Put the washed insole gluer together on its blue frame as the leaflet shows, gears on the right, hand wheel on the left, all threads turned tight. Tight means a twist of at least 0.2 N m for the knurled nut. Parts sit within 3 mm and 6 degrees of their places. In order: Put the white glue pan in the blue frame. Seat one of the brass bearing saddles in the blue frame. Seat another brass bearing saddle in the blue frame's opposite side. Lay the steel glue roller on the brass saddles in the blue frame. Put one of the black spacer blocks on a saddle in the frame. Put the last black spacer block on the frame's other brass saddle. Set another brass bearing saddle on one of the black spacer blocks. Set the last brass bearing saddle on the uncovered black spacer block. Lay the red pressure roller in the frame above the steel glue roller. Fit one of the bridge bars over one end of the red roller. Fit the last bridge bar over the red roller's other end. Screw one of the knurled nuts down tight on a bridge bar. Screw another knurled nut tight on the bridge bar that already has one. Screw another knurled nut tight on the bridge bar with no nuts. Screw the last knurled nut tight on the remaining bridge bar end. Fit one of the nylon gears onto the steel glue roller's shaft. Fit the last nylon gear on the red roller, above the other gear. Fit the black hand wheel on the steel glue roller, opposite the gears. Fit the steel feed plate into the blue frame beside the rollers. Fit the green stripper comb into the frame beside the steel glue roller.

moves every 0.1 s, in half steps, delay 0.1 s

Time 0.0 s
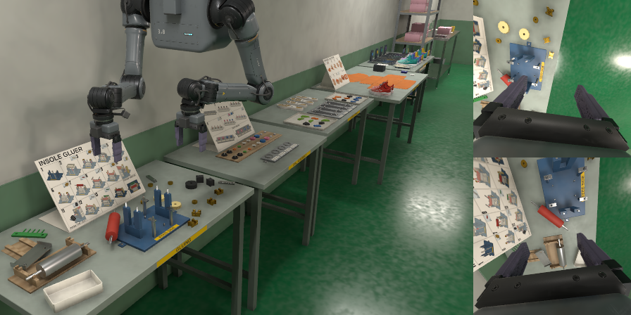C522 R390644603500600500586500449094e393601692 L462639620500600500586500449094e525600683

hold
L499500492498500500500
L495496460493502503500
L491486410481502506500
L489476366471502507500
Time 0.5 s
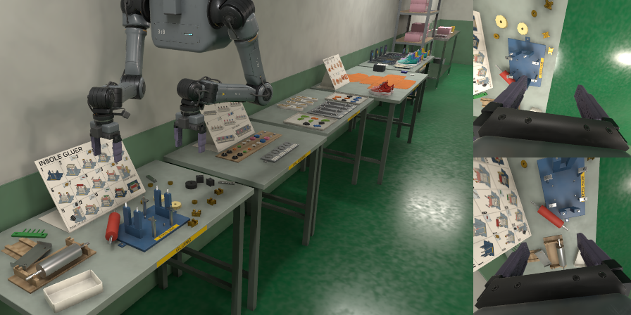C522 R390644603500600500586500449094e393601692 L461638610498600493586498448094e522602679

L493462343467504510500
L496454346467504510500
L499456374471502507500
L503466418480500504500
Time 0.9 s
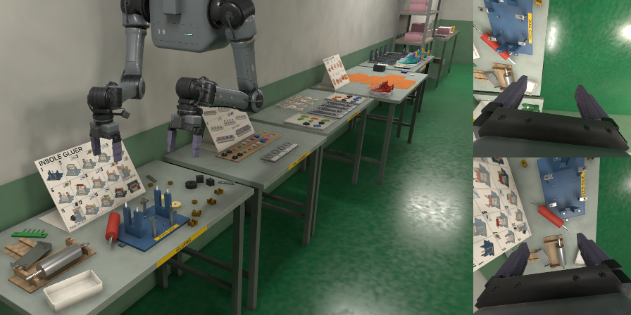C522 R390644602500600500586500449094e393601692 L460629578490595470585492447094e513606665

L502484465490500502500
hold
hold
L500500500
